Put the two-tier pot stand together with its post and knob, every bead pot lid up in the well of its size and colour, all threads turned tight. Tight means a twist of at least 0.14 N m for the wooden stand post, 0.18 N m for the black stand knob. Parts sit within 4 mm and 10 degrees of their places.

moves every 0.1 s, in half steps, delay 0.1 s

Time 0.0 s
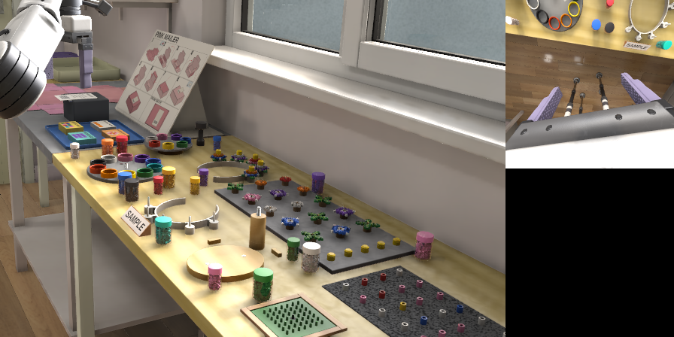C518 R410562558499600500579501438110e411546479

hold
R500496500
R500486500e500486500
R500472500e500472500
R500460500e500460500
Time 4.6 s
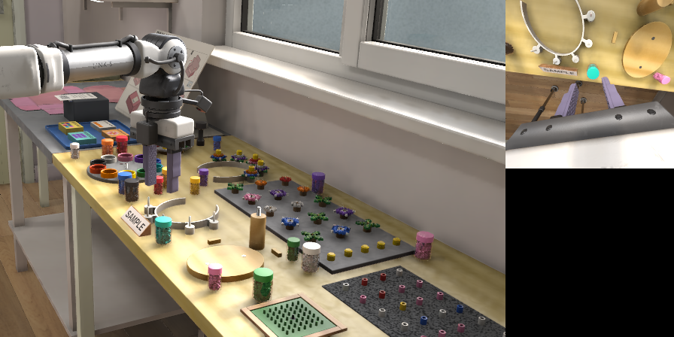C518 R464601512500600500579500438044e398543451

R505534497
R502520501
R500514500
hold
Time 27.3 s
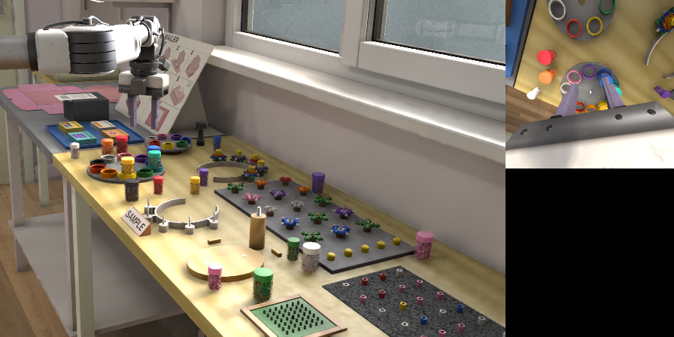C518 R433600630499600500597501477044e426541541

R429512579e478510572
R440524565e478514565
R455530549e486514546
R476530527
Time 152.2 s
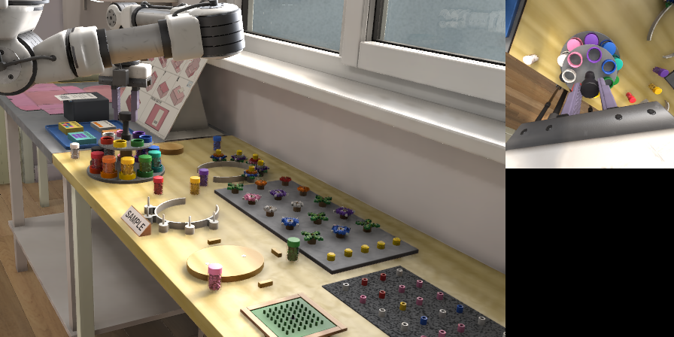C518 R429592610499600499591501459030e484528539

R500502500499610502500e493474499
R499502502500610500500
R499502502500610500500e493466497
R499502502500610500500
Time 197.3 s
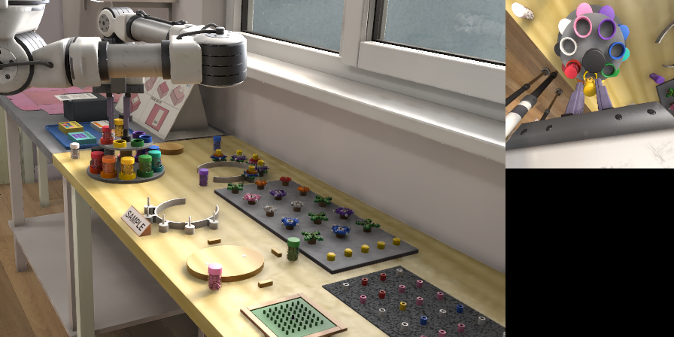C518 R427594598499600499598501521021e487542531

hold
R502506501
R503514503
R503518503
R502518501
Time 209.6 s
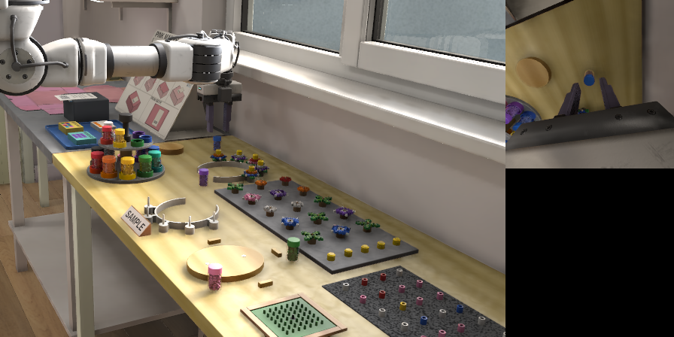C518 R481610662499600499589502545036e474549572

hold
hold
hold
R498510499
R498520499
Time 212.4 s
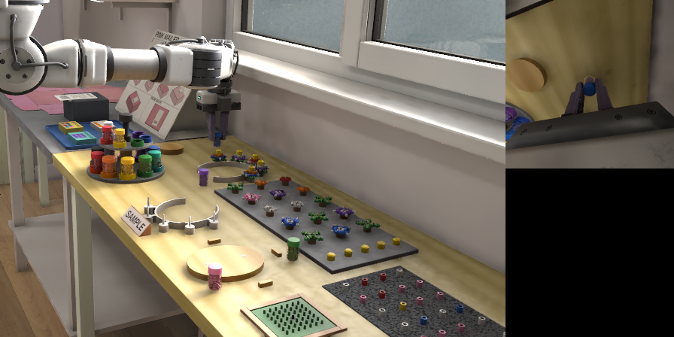C518 R480613661499600499587501549021e475551571

R461440453500484500500e527466450
R446448433499482502500
R439458423499482502500
R436464420499484502500
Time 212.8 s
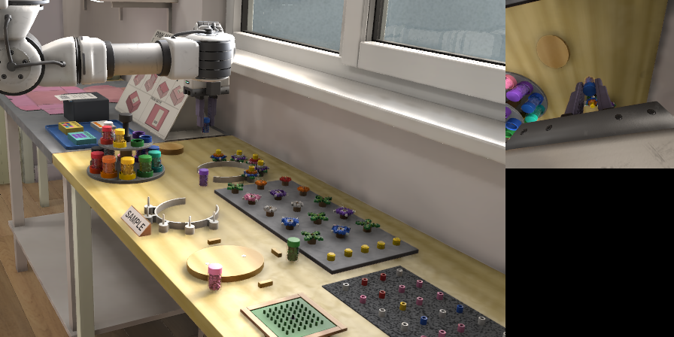C518 R468601646499600500580501560021e481545559

R436466417499484502500e522480435
R435466419499482502500e517478441
R433466417499482502500e513484446
R433468417499484502500e511488445
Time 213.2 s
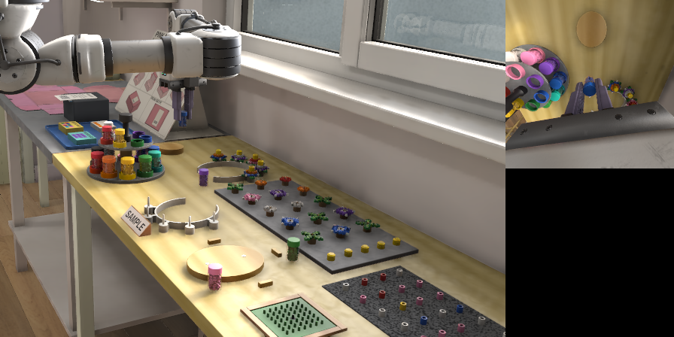C518 R454594629499600500571501570021e485541546

R435468419499484502500e508486452
R438474421499484502500e506488454
R446486433499484502500
R459502449499488502500
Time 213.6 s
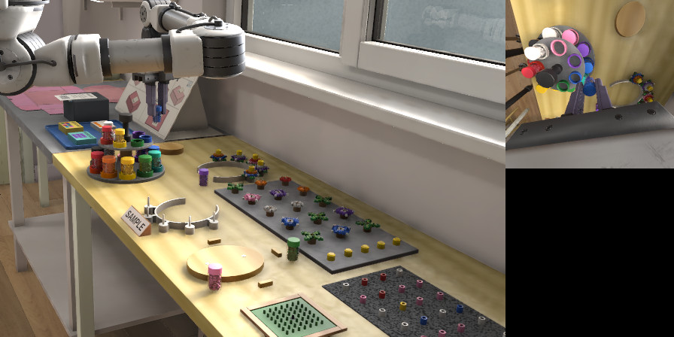C518 R444589615499600500564501577021e486539536

R476516473
R492524491
R498522499
R500514500
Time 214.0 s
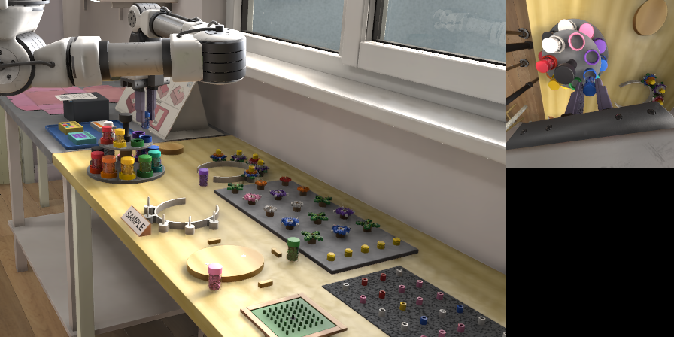C518 R440593611499600499562502578021e486542534

R500506500
hold
R500502500
hold
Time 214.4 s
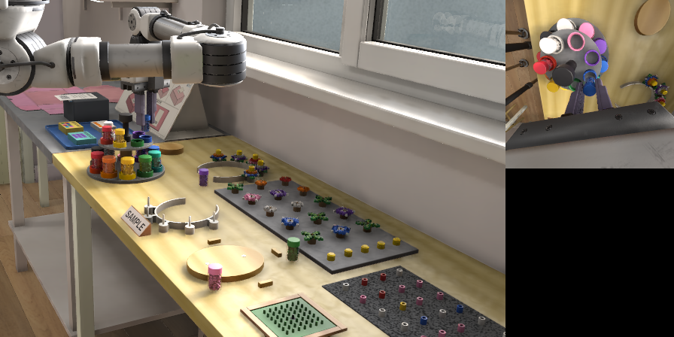C518 R440594611499600499562501578021e486542534

hold
hold
R499506502
R500514503
R500518503
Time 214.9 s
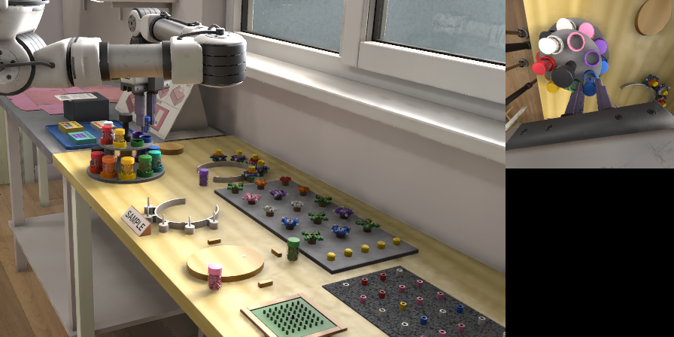C518 R440596611499600499562501578021e486543534

R499518502
R500518500
R500516500
R500512500
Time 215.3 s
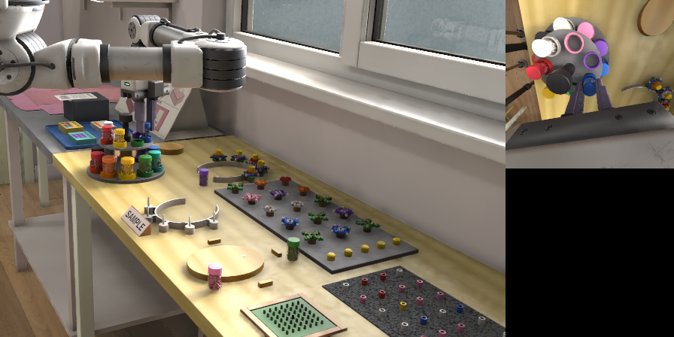C518 R440599612499600499562501578021e486545534

R500506500500500500510e499492502
R500504500500500500507e500496500
hold
hold
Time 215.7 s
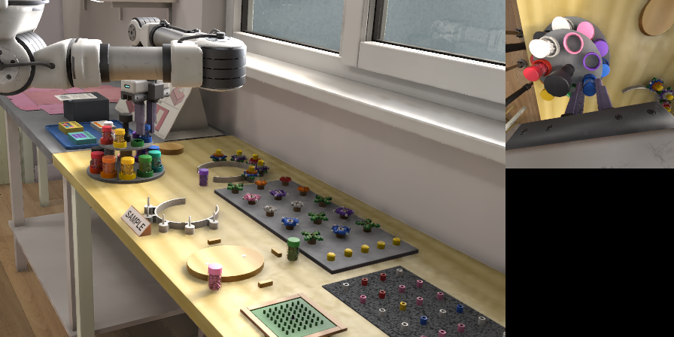C518 R440600612499600499562502578028e486545534

hold
hold
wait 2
R500486500
R501470498
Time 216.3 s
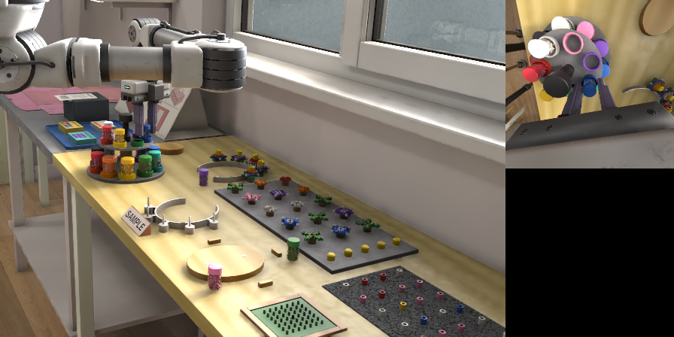C518 R440600612499600499562502578028e486544534

R508454491
R516444477498500499508
R536456452e502478437
R553474428e500490402
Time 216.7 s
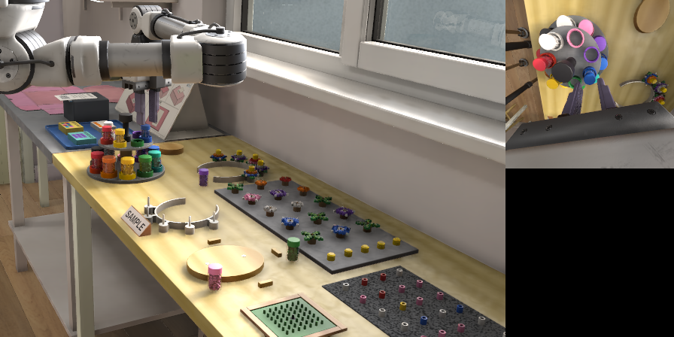C518 R443590608499600499562501579028e487540528

R564494415e495508383
R565506411e486518381
R566512409e477520379
R566512409e469520382
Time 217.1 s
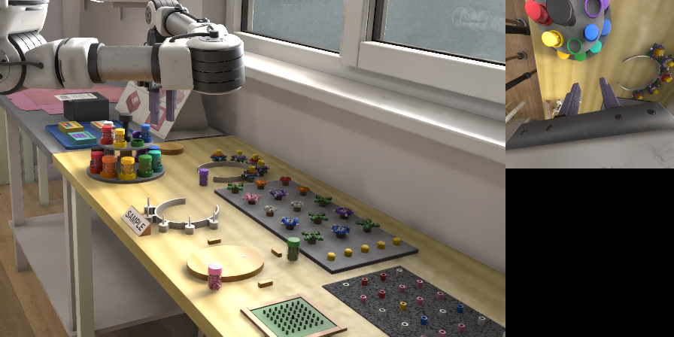C518 R456589590499600499562501578036e484543502

R566512409e462518392
R567514410e456520395
R567514410e451512404
R567512408e442478407
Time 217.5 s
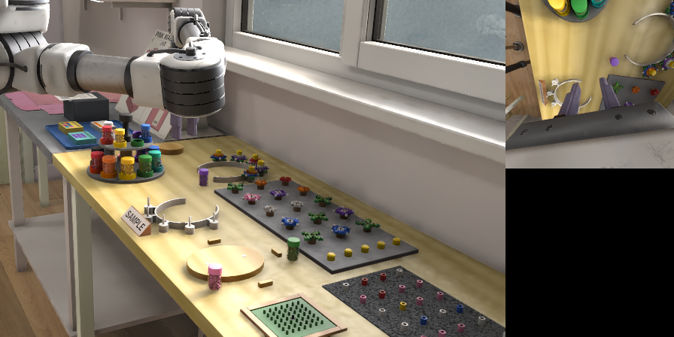C518 R470592571499600500562501578036e474547480

R567512408e440472415
R566512409
R566512412500498500500
R567512410
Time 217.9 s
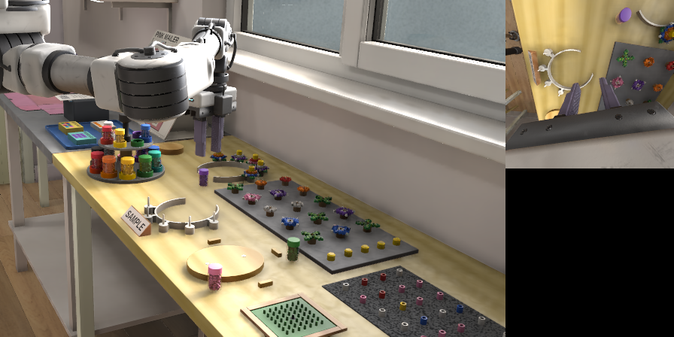C518 R484594552499600500562501579036e462545463

R566512409e454508455
R566512409e459500462
R566512409
R567512410498500499500
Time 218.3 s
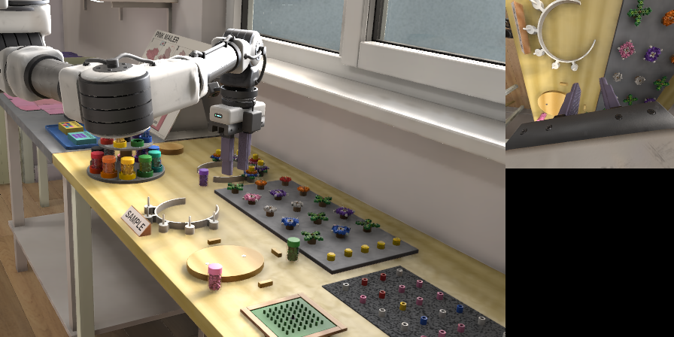C518 R498597532498600500561501579036e452547455

R566512409
R565512411e482504488
R565516411e486500489
R564518415
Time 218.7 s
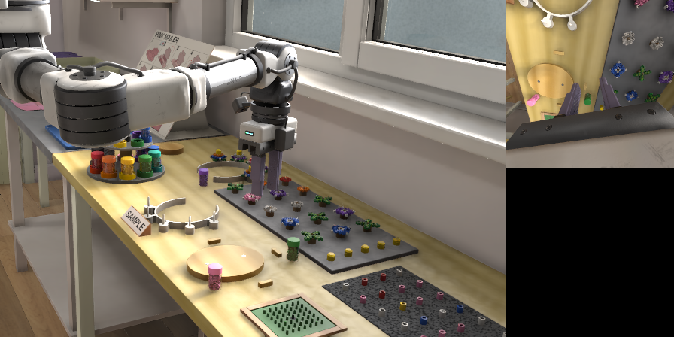C518 R514600511499600499561501579036e448548451

R552524429
R537526448
R520532472
R508528491e503504503
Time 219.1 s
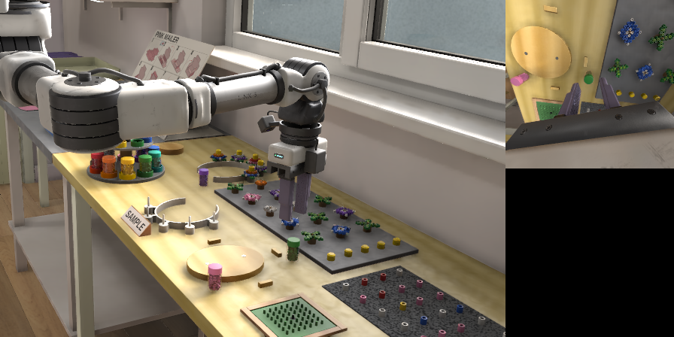C518 R522605500499600500561501579036e447552451

R502520501e503500503
R499512502
R499510502
hold
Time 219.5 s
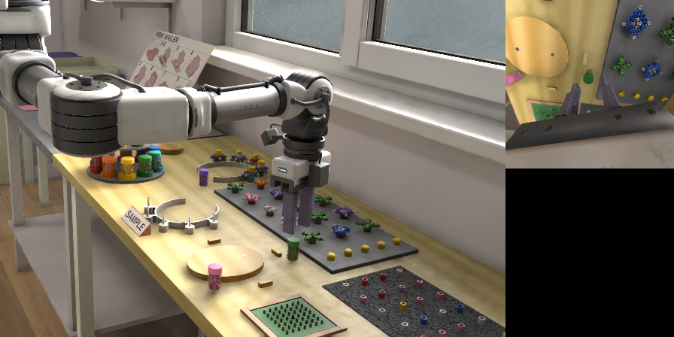C518 R522609499499600499561501579036e447552451

hold
hold
R500500500
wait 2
R497510500
R496522499
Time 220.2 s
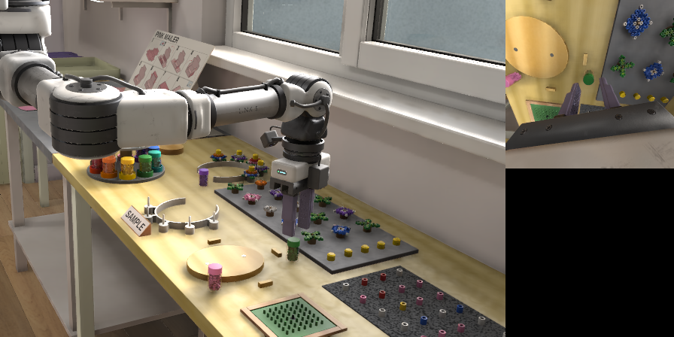C518 R522610499499600499561501579036e447553451

R496534499
R498538499
R500532500499500502500
R500520500
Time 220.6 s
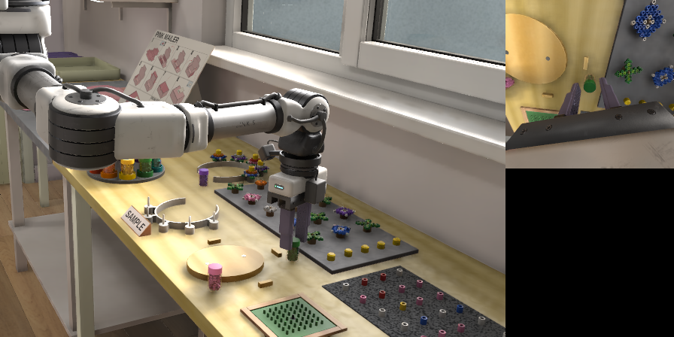C518 R522617499499600499561502579036e447557451

R500510500
hold
R500500500
R500498500500500500480
hold
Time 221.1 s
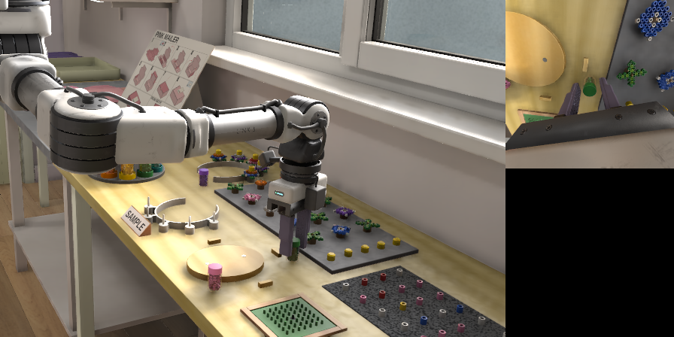C518 R522619499498600499561502579036e447557451

R500500500
hold
hold
hold
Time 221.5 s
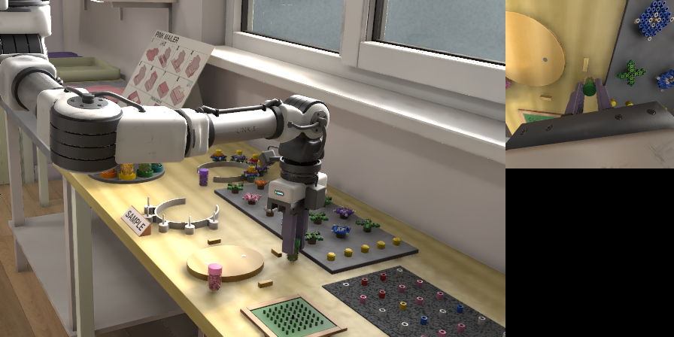C518 R522619499498600499561502579021e447557451

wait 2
R500488500
R500472503
R495452509500496500500e498474496
R485440519500494500500e498468496
R466442542500492500500e500468497
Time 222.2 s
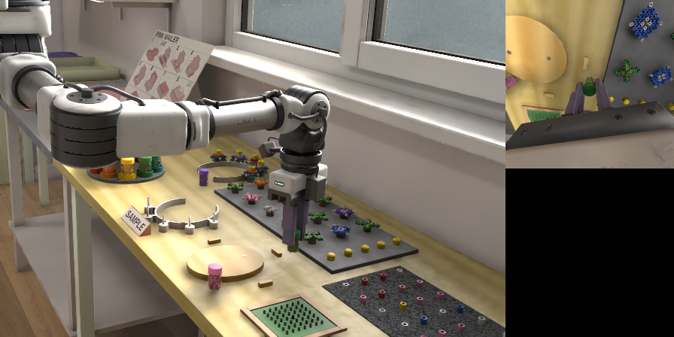C518 R521611500499600499560502580021e447553451

R448452564500492500500e500476500
R436466576502492501500e504488501
R435476581502494501500e507490503
R431486583500492503500
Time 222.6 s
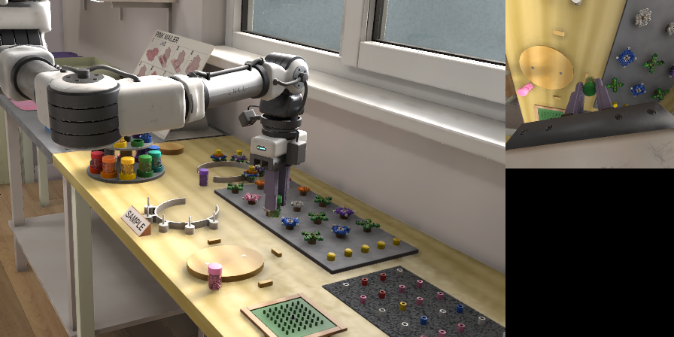C518 R510602514499600499555501583021e447549451

R432484584502492501500
R431484583502492501500
R431486583502494501500e531488525
R431486583500494500500
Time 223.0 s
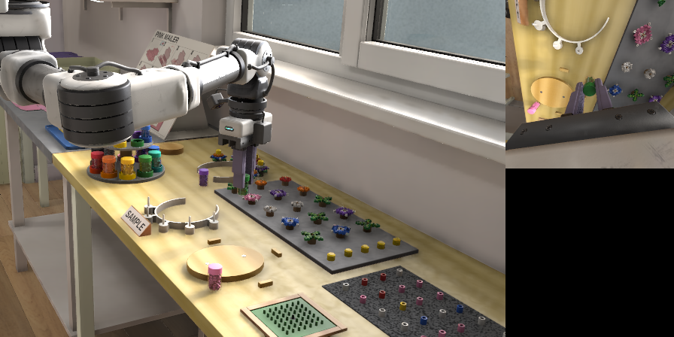C518 R493598534499600499550502586021e452548455

R432486584500492500500
R432488584502492501500
R432486584502492501500
R431484583502492501500
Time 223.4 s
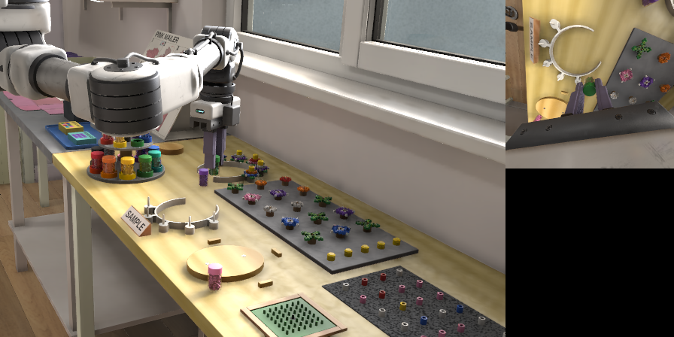C518 R481596549499600499546501589021e462546464

R431484583500492500500e555476565
R431486583500494500500e556472577
R431486583502494501500e555480585
R432484584502492501500e553478594
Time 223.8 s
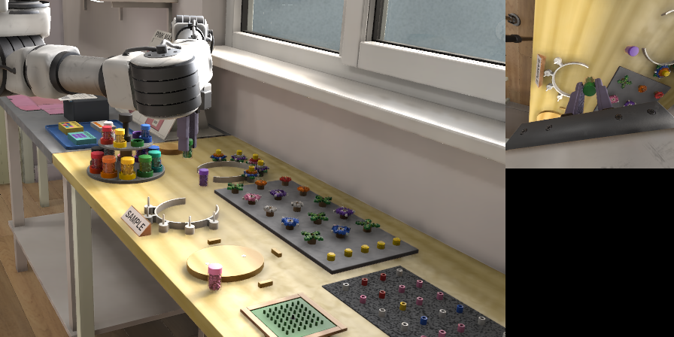C518 R466592567499600498541502591021e475542480

R431486583502492501500e548482603
R432484584502492501500e542482611
R432486584502494501500e533476614
R432488581500494500500
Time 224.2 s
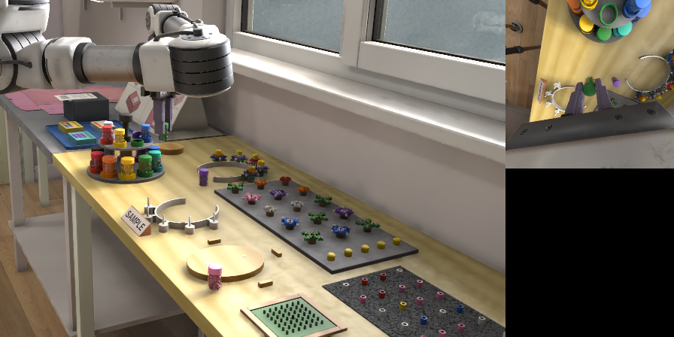C518 R451589584499600499536501593021e484537504

R434492578500492500500
R444502566502492501500
R460514550
R479522526502498501500
